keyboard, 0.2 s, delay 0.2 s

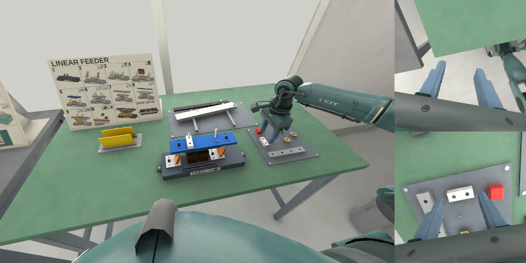R 281 440 420, 0 100 -1, -21 1 98, 54. L -464 262 133, -1 100 1, 97 1 -25, 45. Base. Head -11 45. Camera 495, 0 71 71, 100 0 0

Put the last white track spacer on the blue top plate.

R> f2
